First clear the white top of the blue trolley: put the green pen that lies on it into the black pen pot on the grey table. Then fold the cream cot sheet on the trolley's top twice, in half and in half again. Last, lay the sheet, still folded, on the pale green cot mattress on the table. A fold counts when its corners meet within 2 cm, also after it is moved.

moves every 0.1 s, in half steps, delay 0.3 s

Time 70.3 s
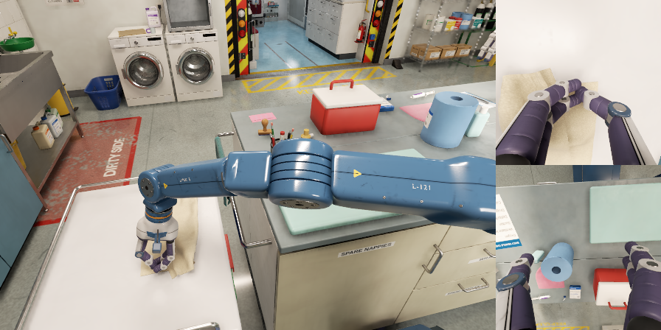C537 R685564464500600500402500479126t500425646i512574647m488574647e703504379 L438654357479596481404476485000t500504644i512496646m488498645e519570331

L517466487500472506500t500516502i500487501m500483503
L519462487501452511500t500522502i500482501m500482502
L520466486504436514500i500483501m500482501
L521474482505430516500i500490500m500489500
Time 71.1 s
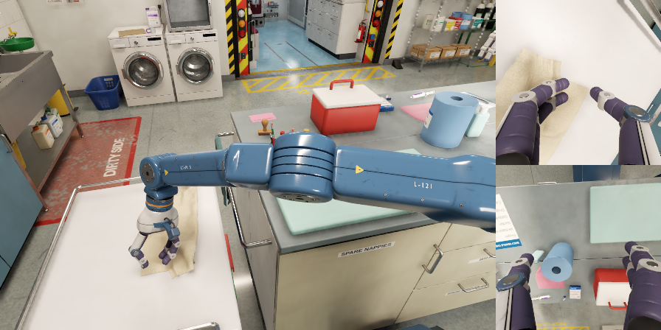C537 R685564464500600500402500479126t500425646i512574647m488574647e703504379 L439648356480594472429466438031t500526646i512478647m488477647e520567332

L532486475504426520500m500501500
L532486473503428522500t500499500
L531488470504432520500t500499500
L534502469506448513500
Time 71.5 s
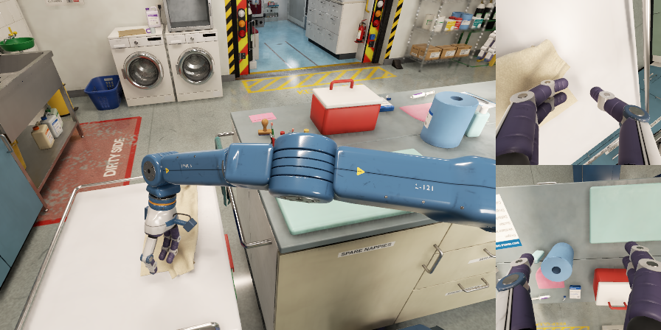C537 R685564464500600500402500479126t500425646i512574647m488574647e703504379 L444647353485593466476464410032t500526646i512478647m488476647e520567331

L533514471508466503500t500499500
L528516474507482498500
L522516478
L517516482502500501500
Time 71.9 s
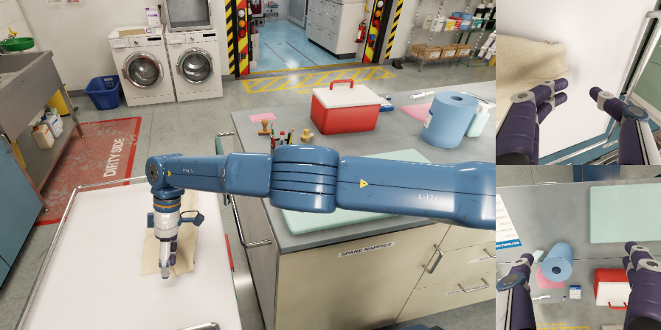C537 R685564464500600500402500479126t500425646i512574647m488574647e703504379 L448648350490593464520466408030t500525646i512478647m488476647e519568326

L513514486
L503504484503502503500
L495494484504502506500
L489490482506500506500i500499500
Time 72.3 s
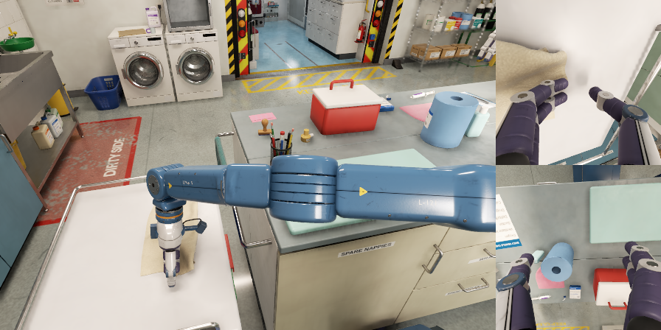C537 R685564464500600500402500479126t500425646i512574647m488574647e703504379 L450654349493594466524469408030t500524646i512478647m488476647e519570324

L487490483506500508500
L486490485505502510500i500498500
L489490483505502510500
L491490484503502510500
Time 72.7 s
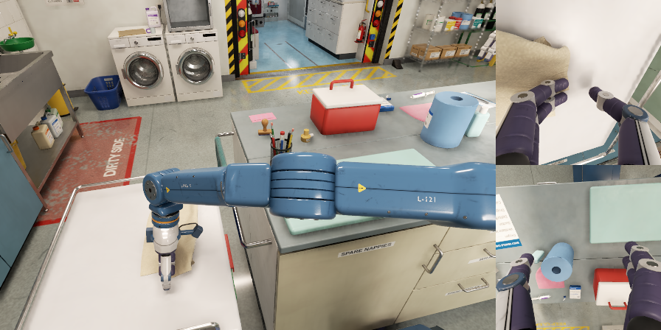C537 R685564464500600500402500479126t500425646i512574647m488574647e703504379 L445655348488594469525473407030t500524646i512478647m488476647e519571325

L492490485503502510500
L500490487502502507500
hold
hold
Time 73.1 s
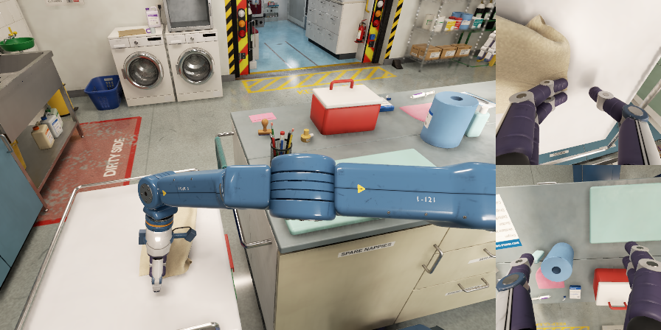C537 R685564464500600500402500479126t500425646i512574647m488574647e703504379 L440655347482594471525476406030t500524646i512477646m488476647e519571325

L513490487
hold
hold
hold
Li500499501
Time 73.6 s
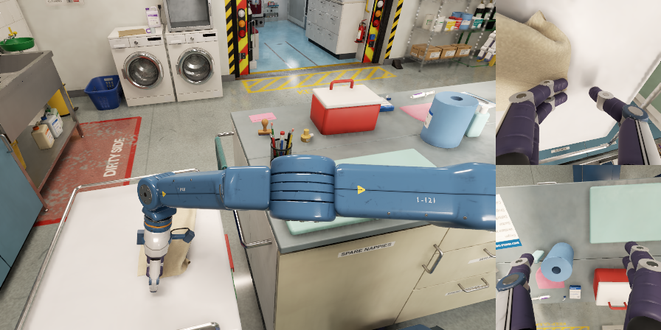C537 R685564464500600500402500479126t500425646i512574647m488574647e703504379 L439655347480594472525477406030t500524646i512477646m488476647e519571325

L515492488
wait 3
L501492485502500507500
L489492483502502513500
L482492483502502518500
L482492485502502518500i500497501
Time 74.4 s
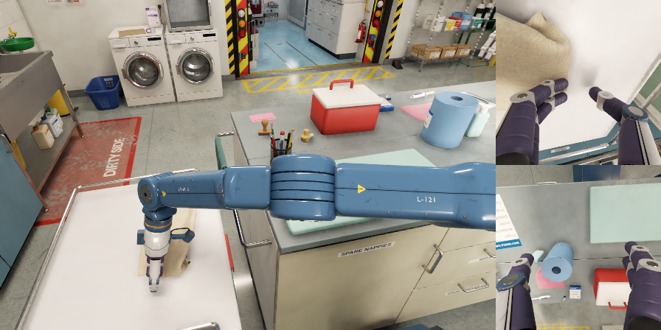C537 R685564464500600500402500479126t500425646i512574647m488574647e703504379 L438655347479594473525478406029t500524646i512478647m488476647e519572325

L482492485502502518500
L484492484502502518500
L494492485
L505492487
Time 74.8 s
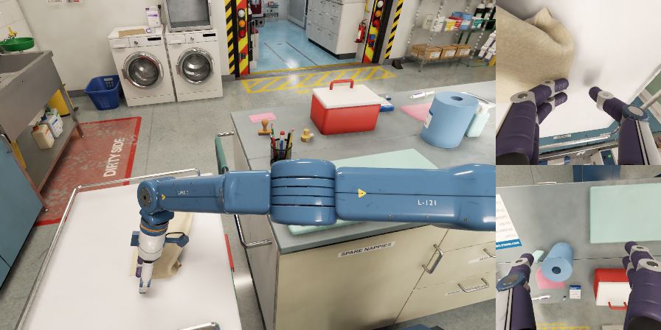C537 R685564464500600500402500479126t500425646i512574647m488574647e703504379 L432655347469591474526482405029t500524646i512478647m488476647e519572324

Li500496501
hold
L517492489
L527494496501500496500
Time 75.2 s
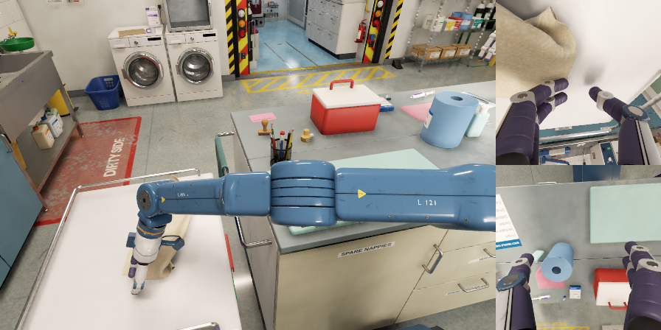C537 R685564464500600500402500479126t500425646i512574647m488574647e703504379 L429655346463590475526484405030t500524646i512478647m488476647e519573324

L539494503502500488500
L550494502501498484500
L556494498500498481500i500495501
L556494491499498478500
